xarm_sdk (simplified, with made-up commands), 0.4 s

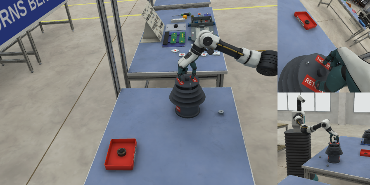R 519 -615 219, 0 0 -100, 100 5 0, 31, tips 15 15 124, 15 78 124, 6 44 72, -10 41 63, -22 39 56. Base. Camera 885 477 923, -8 -83 -56, -98 17 -12
arm.set_servo_cartesian([519.2, -615.1, 218.8, -180.0, 0.0, 92.7])
arm.set_gripper_position(273)
arm.move_thumb(15.2, 15.2, 123.8)
arm.move_index(15.1, 78.3, 124.4)
arm.move_middle(6.0, 43.8, 71.5)
arm.move_ring(-9.7, 40.7, 63.1)
arm.move_little(-21.7, 39.5, 56.3)
base.move(0.0, 0.0, 0.0)

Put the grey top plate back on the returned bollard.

arm.set_servo_cartesian([519.8, -615.7, 229.9, -179.9, 0.0, 92.7])
arm.set_gripper_position(0)
arm.move_thumb(16.2, 36.9, 121.2)
arm.move_index(17.1, 59.6, 122.4)
arm.move_middle(6.3, 43.5, 69.6)
arm.move_ring(-9.7, 40.7, 62.1)
arm.move_little(-20.7, 39.5, 56.3)
base.move(0.0, -0.2, 0.0)
